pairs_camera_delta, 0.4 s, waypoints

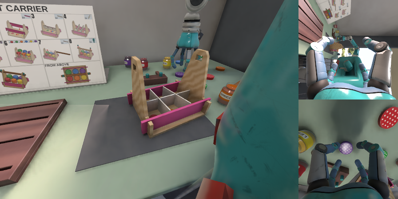R 152 -150 445, 1 79 61, -6 61 -79, 56, tips 0 -34 123, 35 0 123, 0 35 123, -35 0 123. L -426 37 -98, 52 -51 68, -60 -79 -13, 91, tips 0 52 123, 52 0 123, 0 -52 124, -52 0 123. Base. Head -49 38. Camera 184, 0 -79 -61

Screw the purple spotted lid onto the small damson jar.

R: position x=-7 y=+21 z=+19 grip=+1 thumb thumb_x=+0 thumb_y=+0 thumb_z=+0 index index_x=+0 index_y=+0 index_z=+0 middle middle_x=+0 middle_y=+0 middle_z=+0 ring ring_x=+0 ring_y=+0 ring_z=+0 | L: position x=+0 y=+0 z=+0 grip=+1 thumb thumb_x=+0 thumb_y=+0 thumb_z=+0 index index_x=+0 index_y=+0 index_z=+0 middle middle_x=+0 middle_y=-1 middle_z=+0 ring ring_x=+0 ring_y=+0 ring_z=+0 | base forward=+0 left=+0 turn_left=+0.0
